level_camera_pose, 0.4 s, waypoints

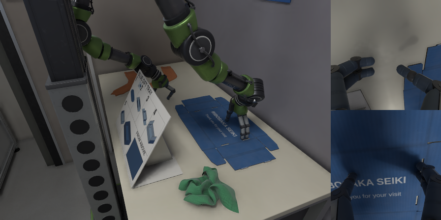R 301 608 800, 0 100 0, 30 0 -95, 125, tips 0 -71 146, 12 70 146, -12 71 146. L -33 594 1047, 11 99 1, 99 -12 5, 40, tips 0 29 129, 12 -29 131, -12 -29 131. Base. Camera 625, -2 53 85, 100 4 0
R575652450500600500530500405125t500500500i500500500m500500500 L492649512511599501599488505040t500500500i500500500m500500500 B500500500

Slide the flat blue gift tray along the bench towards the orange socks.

R575653450500600500530500405123t500501500i500499501m500497502 L489650512513599503597486520040
